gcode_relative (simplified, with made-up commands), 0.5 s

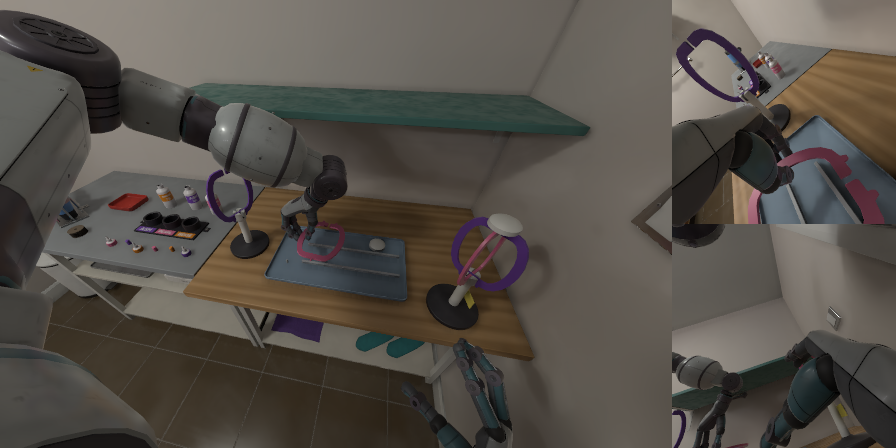R 403 -78 125, 61 79 8, 39 -39 83, 119, tips 21 -14 152, 30 130 154, 6 130 154. L 648 345 94, -4 -7 -100, 10 -99 7, 12, tips 22 -43 153, 34 -75 154, 9 -75 154. Base. Head 24 41. Camera 214 35 597, 69 31 -66, 41 -91 0

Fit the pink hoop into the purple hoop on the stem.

T2 G91 G1 X-3.1 Y7.0 Z51.2 A-0.5 B7.6 C-19.3 S0.0
